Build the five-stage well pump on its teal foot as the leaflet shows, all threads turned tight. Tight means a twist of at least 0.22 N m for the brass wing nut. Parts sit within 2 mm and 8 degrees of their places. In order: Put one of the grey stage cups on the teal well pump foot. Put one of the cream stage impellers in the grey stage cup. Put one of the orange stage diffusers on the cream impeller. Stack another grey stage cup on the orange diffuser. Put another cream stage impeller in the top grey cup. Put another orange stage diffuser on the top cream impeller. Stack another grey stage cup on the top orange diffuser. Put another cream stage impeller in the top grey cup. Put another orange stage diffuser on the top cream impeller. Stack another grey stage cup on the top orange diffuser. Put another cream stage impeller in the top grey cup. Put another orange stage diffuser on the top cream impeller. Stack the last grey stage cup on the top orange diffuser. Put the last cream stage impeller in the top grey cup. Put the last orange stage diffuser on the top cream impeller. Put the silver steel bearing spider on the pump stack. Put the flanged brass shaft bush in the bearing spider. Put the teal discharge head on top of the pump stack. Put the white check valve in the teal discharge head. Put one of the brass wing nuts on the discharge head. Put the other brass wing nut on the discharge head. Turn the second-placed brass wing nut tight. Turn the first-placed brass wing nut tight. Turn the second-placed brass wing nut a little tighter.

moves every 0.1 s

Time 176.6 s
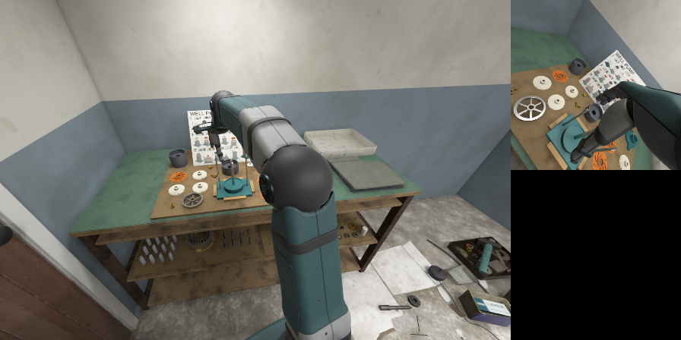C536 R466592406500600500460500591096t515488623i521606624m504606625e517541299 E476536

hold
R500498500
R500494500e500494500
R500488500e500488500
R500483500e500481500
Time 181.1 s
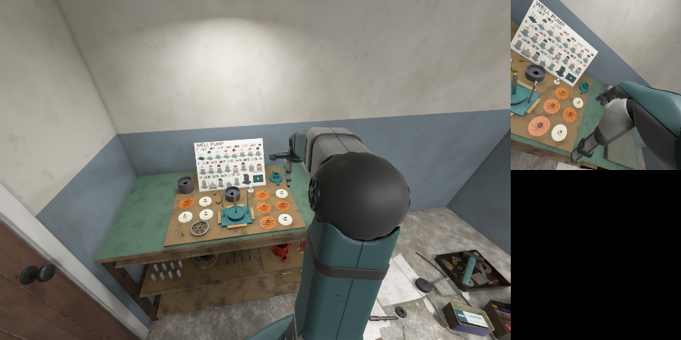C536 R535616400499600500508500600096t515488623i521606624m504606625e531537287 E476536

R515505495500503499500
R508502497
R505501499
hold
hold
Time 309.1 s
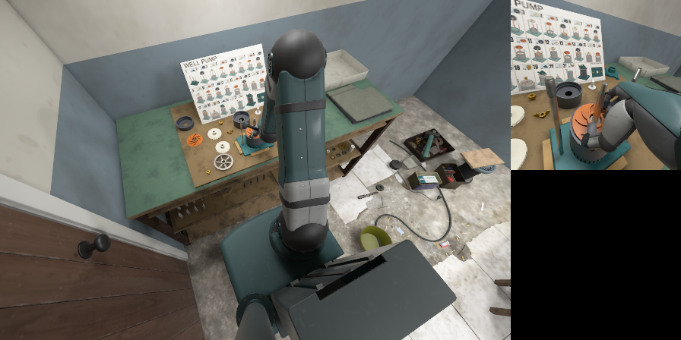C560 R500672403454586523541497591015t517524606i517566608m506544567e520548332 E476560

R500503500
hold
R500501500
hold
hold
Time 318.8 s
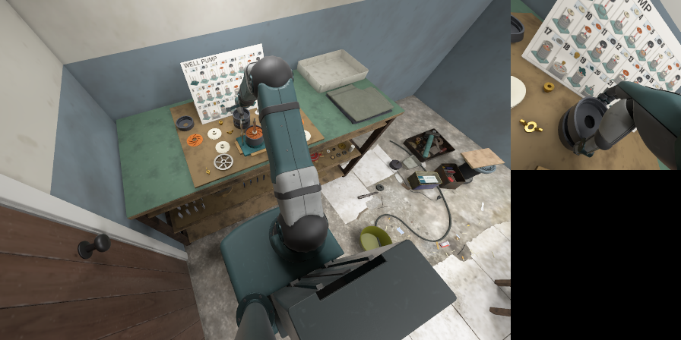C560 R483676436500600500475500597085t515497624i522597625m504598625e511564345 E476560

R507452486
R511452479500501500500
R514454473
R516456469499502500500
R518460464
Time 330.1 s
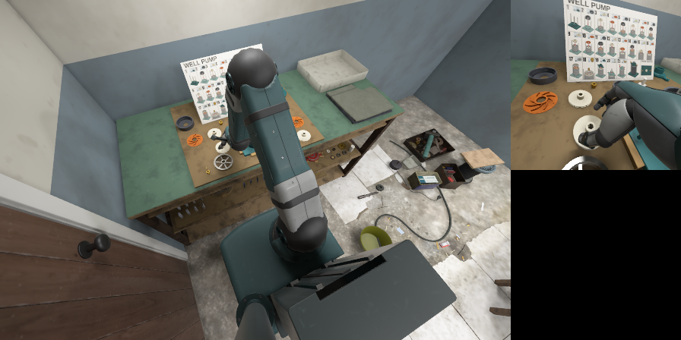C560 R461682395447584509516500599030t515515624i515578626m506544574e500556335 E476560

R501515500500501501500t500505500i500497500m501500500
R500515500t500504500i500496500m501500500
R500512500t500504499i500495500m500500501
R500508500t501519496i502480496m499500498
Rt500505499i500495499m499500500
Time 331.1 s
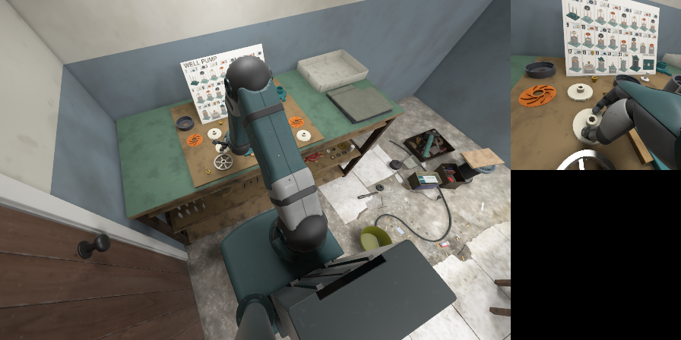C560 R461688395446584509517500599021t515522624i515572626m506543574e499562338 E476560

Rt500506500i500495500
Rt500508500
Ri500493500
Rt500505500i500494500
Rt500505500i500494500
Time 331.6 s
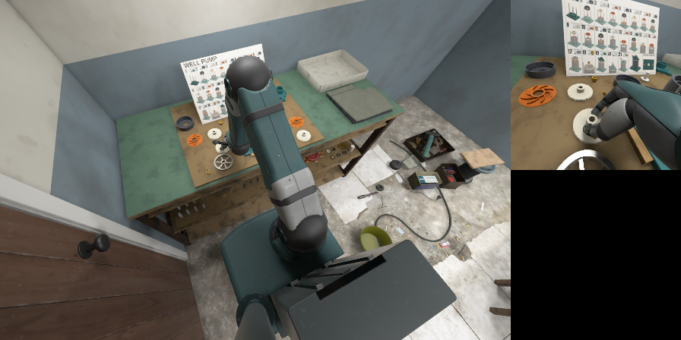C560 R461688395446584509517500599009t515529625i515564626m506543574e499562338 E476560

Ri501493500
Rt500505500i501493500
Rt500503499i500495499
Rt501507498i501493497m500500497
hold
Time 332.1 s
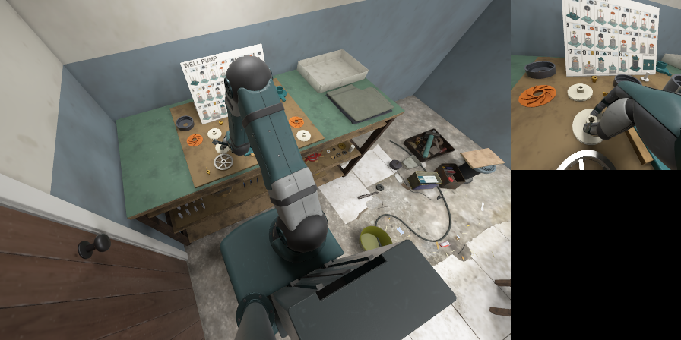C560 R461688395446584509517500599007t515531625i516561626m506544573e499562338 E476560

Rt501511497i502491497m500500497
Rt500510498i501491498m500500497
hold
Ri501490498m500500497
hold
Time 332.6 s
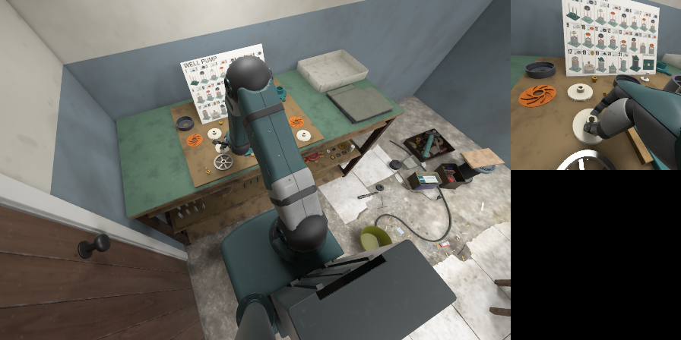C560 R461688395446584509517500599006t515531625i515561626m506544569e499562338 E476560

R500500500501499499500m500500497
R500500500501497497500
R499500500501494493500m500500497
R498499501501491490500
R498499501501488487500
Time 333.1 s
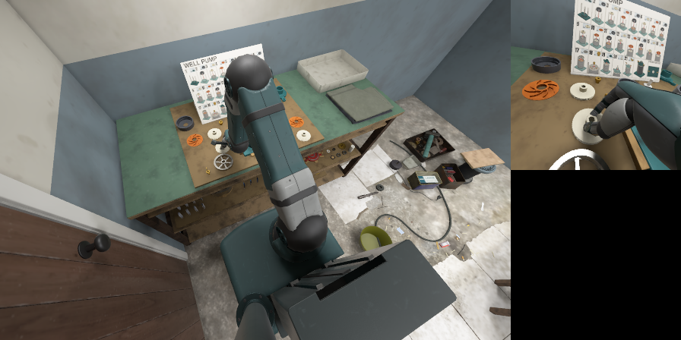C560 R461688395455589506507497600006t516531625i516561626m506544565e499561338 E476560

R498500501501486486500
R498500501501486486500
R498500501501486487500
R497500500501485487500
R497500500501485487500
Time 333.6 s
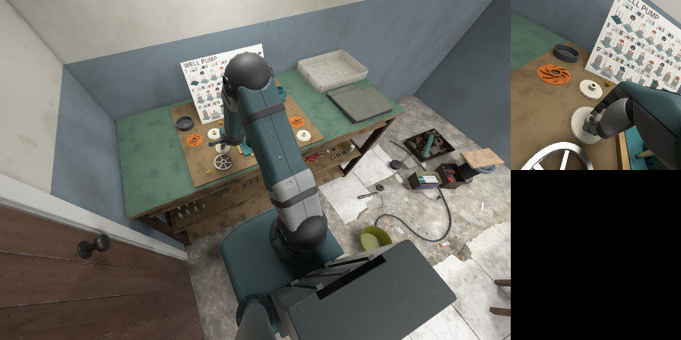C560 R461688395475597499483496599006t517532625i516561627m506544565e499559336 E476560

R498500500501486488500
R498500500501487490500
R498500500500491492500
R499500500500495496500
R500500500499501500500
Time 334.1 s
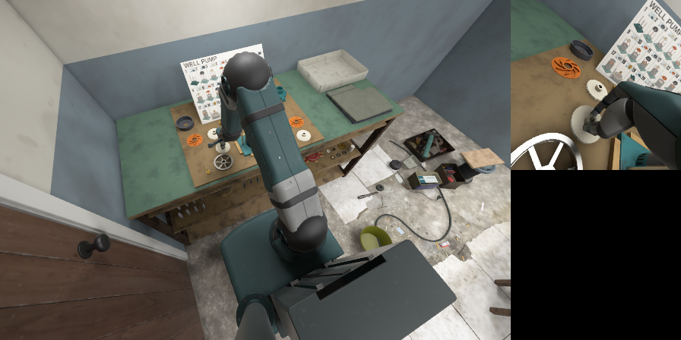C560 R461688395491600497465500593006t516532625i515561627m506544565e498558335 E476560

R501500500499506504500
R501501500498510507500
R502501500498513510500
R502501500498513509500
R502501500498509507500
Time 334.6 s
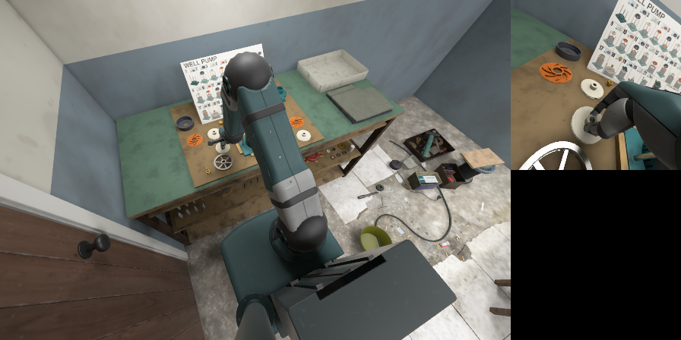C560 R461688395477597496482499598006t514532625i516561627m506544565e499558336 E476560

R501500500499506504500
hold
hold
R501492501
R501482501
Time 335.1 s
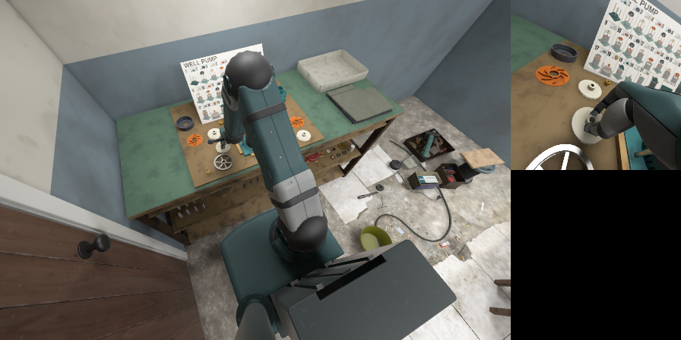C560 R461686395474597497486500599006t514532625i516561627m506544565e499558335 E476560

R504468502500501500500
R508458505500502500500
R515453511500504500500
R522454515499505500500
R528456519499507500500
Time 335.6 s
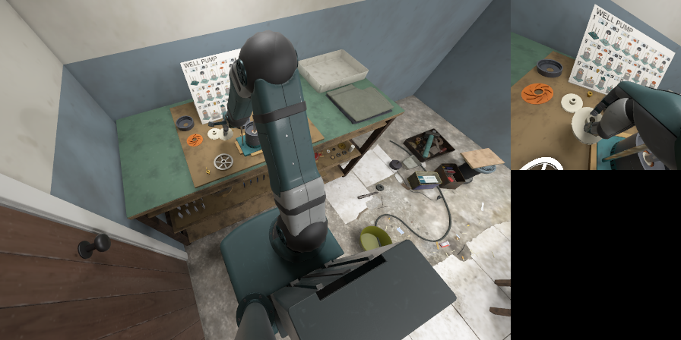C560 R468665400474597498492500600006t514532625i516561627m506544565e507545325 E476560

R531457522500507500500
R532458523500507500500
R534459522500507500500
R537461517500508500500
R541465510500508500500
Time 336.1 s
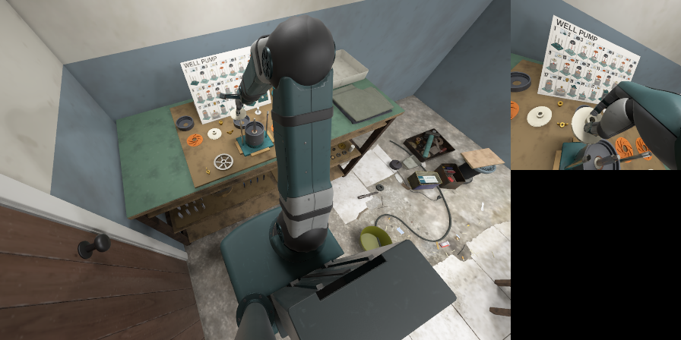C560 R485644410474597502506500600006t514532625i516561627m506544565e517537317 E476560

R544477496500508500500t502509498m500501499
R543491483500508500500
R532501480500505500500
R519504485500503499500
R509504492
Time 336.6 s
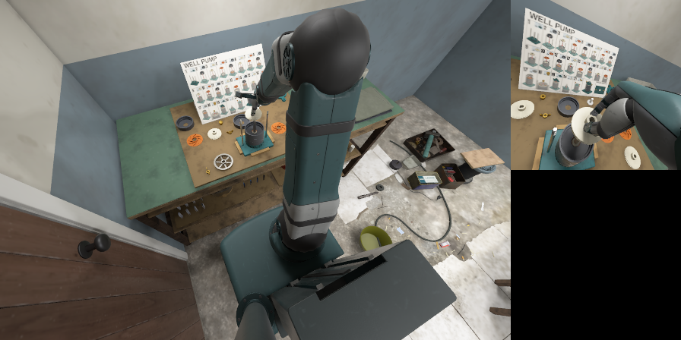C560 R501641403474597505516499599007t515531625i516561626m506545564e524532308 E476560

R505502496
hold
hold
hold
R500501500
hold
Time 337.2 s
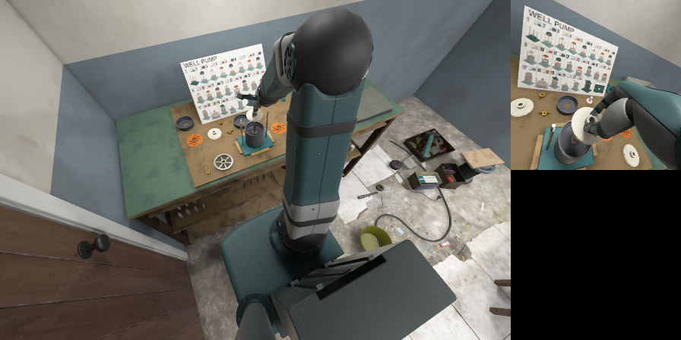C560 R501641403475597505516500599007t515531625i516561626m506545564e524532307 E476560

R500500499
hold
hold
R500505500
R500511500
R500515500t502510497
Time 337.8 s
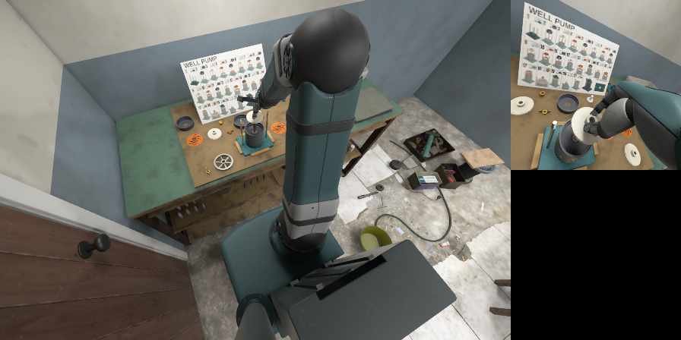C560 R501643402475597504516500599007t515531625i516561626m506545564e524532308 E476560

R500515501
R500514500
R500511500
R500509500
R500507500
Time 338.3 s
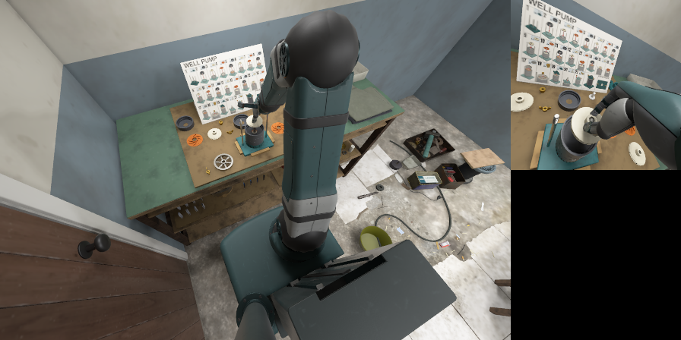C560 R501650403475597504516500599006t516531625i516561626m506545564e523534313 E476560

R500504500
hold
hold
R500506500
R500512500
R500518500
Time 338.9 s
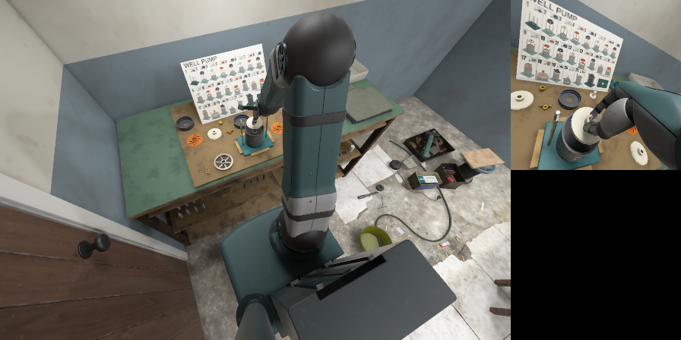C560 R501653403475597504516500599006t516531625i516561626m506545564e523536315 E476560

R500520500
R500521500
R500520500
R500515500
R500511500
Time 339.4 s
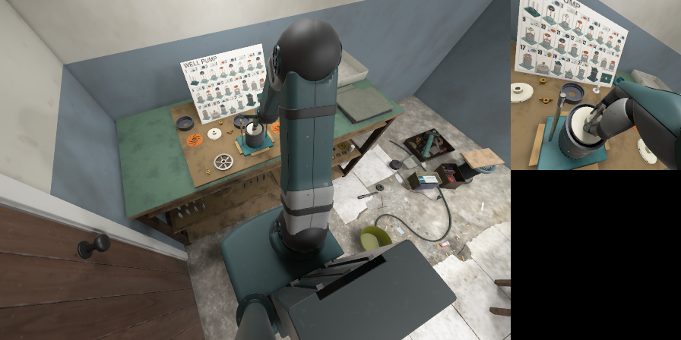C560 R501663402475597504516500599006t516531625i516561626m506545564e521540322 E476560

R500507500
R500505500
R500503500
hold
R500501500
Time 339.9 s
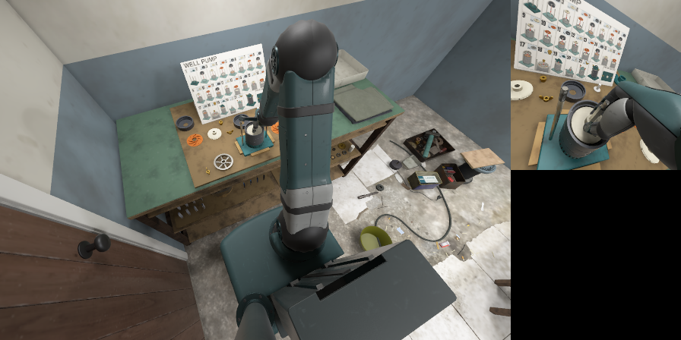C560 R501665402475597505516500599006t516531625i516561626m506545564e521541324 E476560

hold
hold
hold
Rt501505499i501495499
Rt500499500i500499500
Rt500498500i500502500
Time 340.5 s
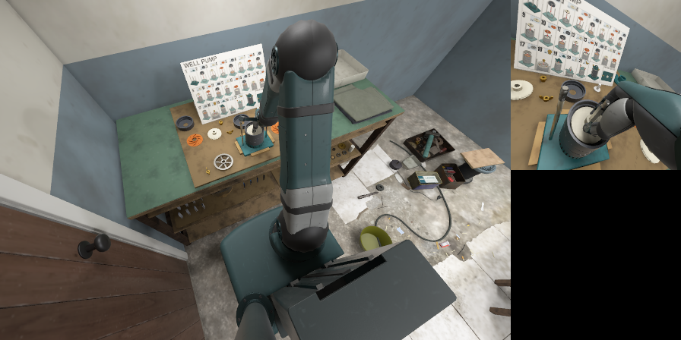C560 R501665402475597505516500599008t516530625i516562627m506545564e521541324 E476560

Rt500496500i499504500
Rt500491500i499511499m500500502
Rt500493500i500509499m500498504
Rt500497499i500505499m500499503
Rt500501499i500500499m500498505
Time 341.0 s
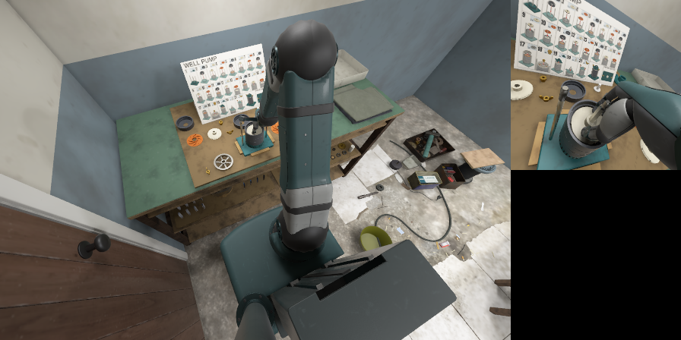C560 R501665402475597504516500599019t515523625i515571626m506543567e521541324 E476560

Ri500498500m500500506
Rm500500506
hold
R500499500
R500497500
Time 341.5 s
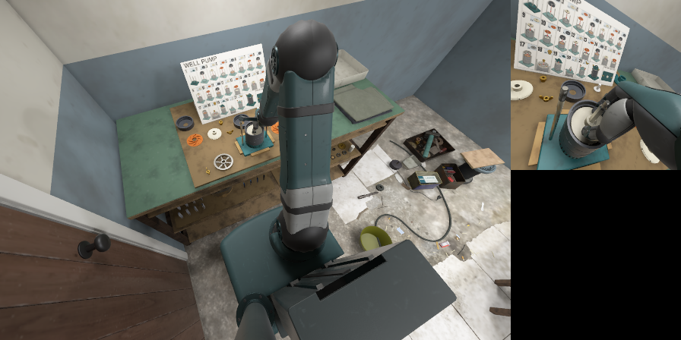C560 R501665402475597504516500599017t516524624i515569626m506543574e521541324 E476560

R500493500
R500489500
R500484500
R500484500
R500487500
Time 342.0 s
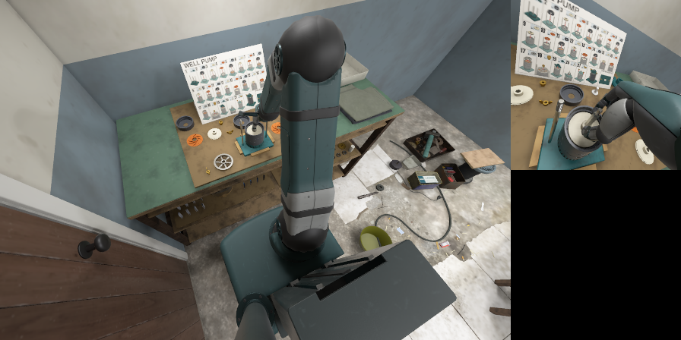C560 R501659402475597505516500599017t516524624i515569626m506543574e522538320 E476560

R500491500
R500495500
R500498500
R500499500
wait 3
Ri500502500
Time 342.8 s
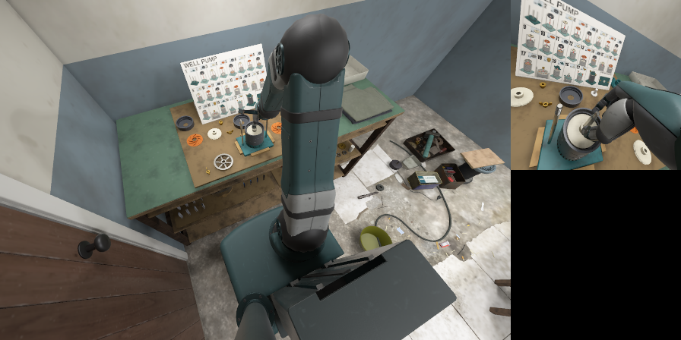C560 R501657402475597504516500599017t516524624i515569626m506543574e522537318 E476560

Rt499492502i499511502
Rt499479502i499524501
Rt500469499i500531498
Rt501471497i501525496
hold
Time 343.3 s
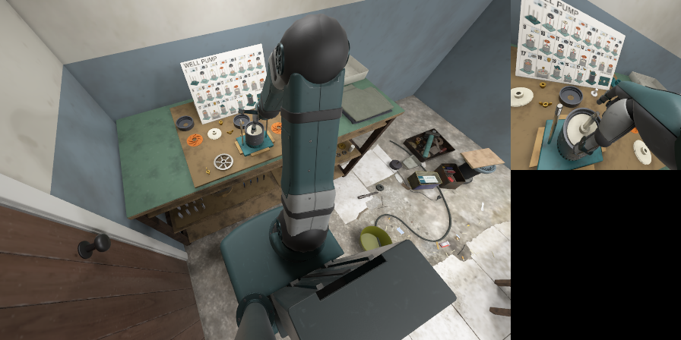C560 R501657402475597504516500599065t515493624i515602625m506543574e522537318 E476560

Rt500491498
hold
Ri500501500
hold
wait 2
R499491500t500512502i500488502
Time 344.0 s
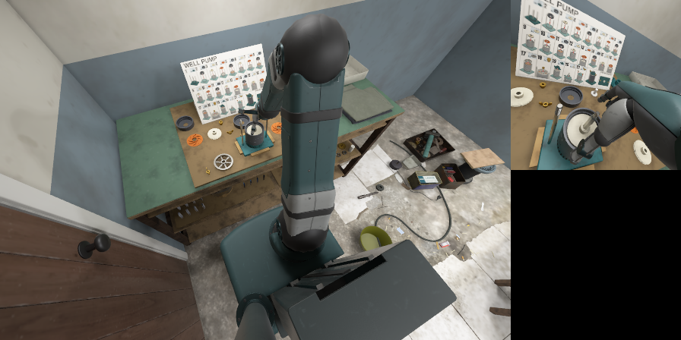C560 R501657402475597504516500599072t515487623i515606624m506543574e522537318 E476560

R495483499500499501500
R481479495501498502500t500514501i500487501
R466480491501496504500t500510496i500489492
R454486488501495505500t500509491i500489488
R447492487501495506500t500511484i500489483
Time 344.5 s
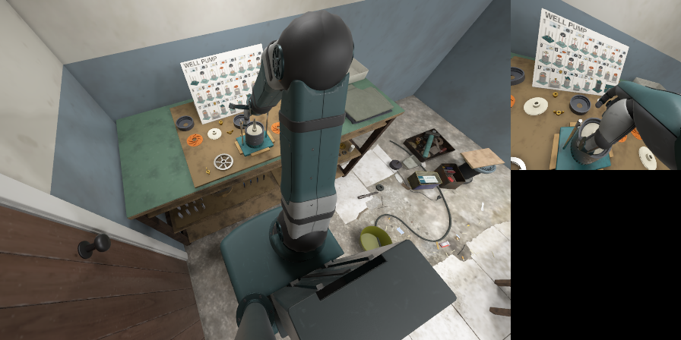C560 R489648399470595505512499599042t516506622i516584619m506543574e520534311 E476560

R444500489501495507500t500510485i500492488
R443506492500494506500t500505491i500497493
R444515496500495506500t500503498i500499500
R447522501500496506500t501508498i501494498m500500498
R451529506500496505500t500502500i500497499m500500501
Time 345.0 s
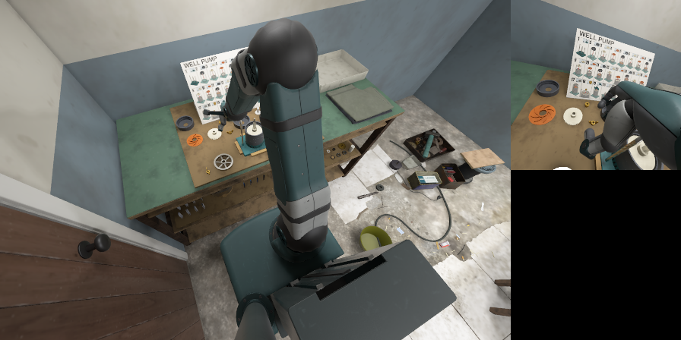C560 R462652397460592502503499600028t516517608i516576608m506543573e510538316 E476560

R454534509500497505500t500507497i501493497m500500498
R457537511500498505500t500498499i500503501m500500501
R458538511500498505500
R459538512500498504500
R459538512500498504500
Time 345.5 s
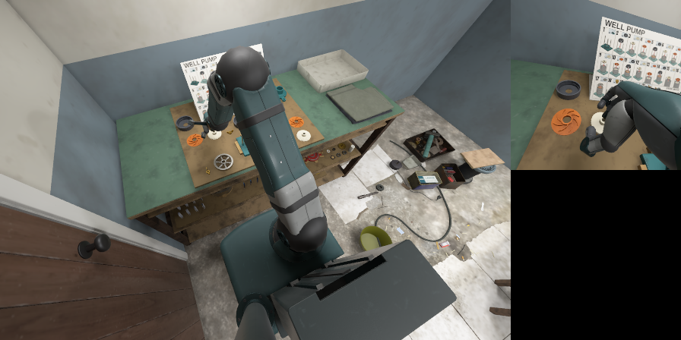C560 R439670402454589499498500600026t516518606i517576608m506543574e495554330 E476560

R461537512500499504500
R464535511500499504500
R474526509
R484516506501500502500
R492507504
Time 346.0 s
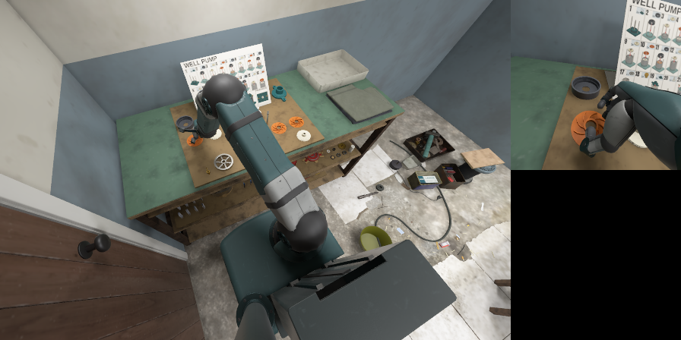C560 R423685406449586498496500600027t516518606i517576608m506543574e485570336 E476560

R496504502500500501500
R498502501
hold
hold
R500506500
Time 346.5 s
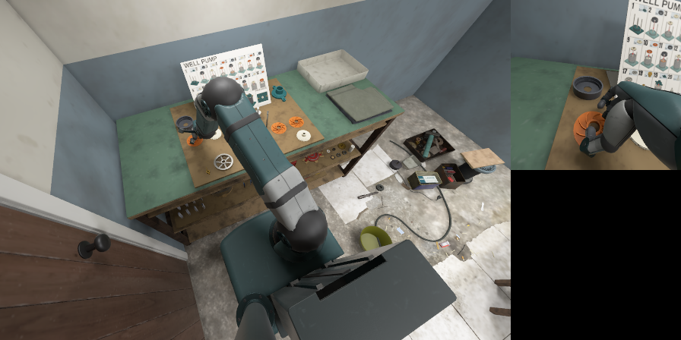C560 R422686407449586498496500600027t516518606i517576608m506543574e484572337 E476560

R500511500
R500515500
R500515500
R501513499
R500509500
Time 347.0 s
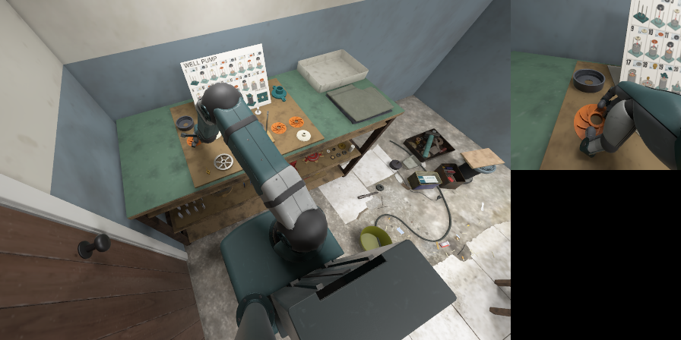C560 R422693407449586498496500600027t516518606i517576608m506543574e483577339 E476560

hold
hold
Ri499500500
Rt500505500i500495500
hold
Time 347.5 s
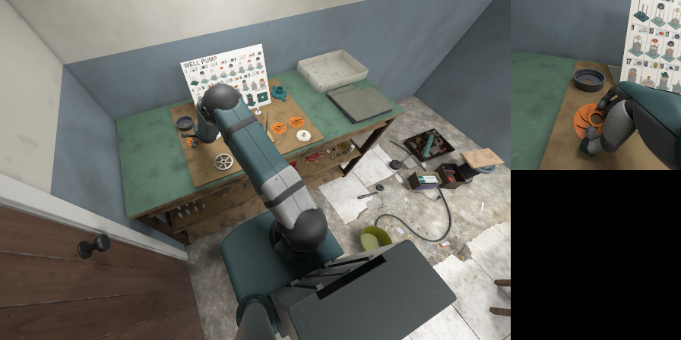C560 R422693407449586498496500600026t517518606i516575607m506543574e482578339 E476560

hold
Ri501495500
hold
Rt500501500i501495500
Rt499496500i500496500
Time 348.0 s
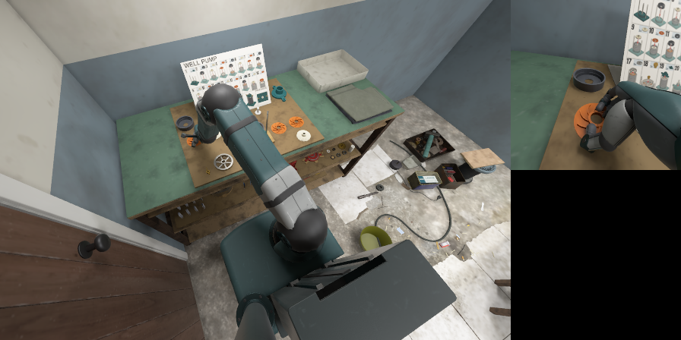C560 R422694407449586498496500600018t517523606i518568607m506543574e482578339 E476560

Rt499499500i499500500
Rt499502500i500498499m500500498
Rm500500497
Rt499504500m500500497
Rt500503500i501498500m500500497
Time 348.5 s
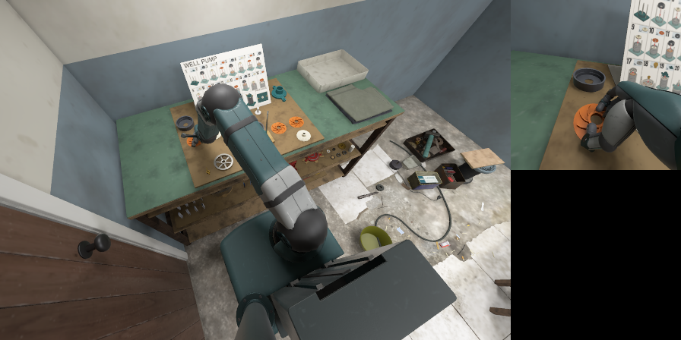C560 R422694407449586498496500600016t517524606i517566607m506543571e482578339 E476560

Rm500500497
Ri501497500m500500497
Rt499502499i500496499m500500497
R500498501m500501498
R501490500
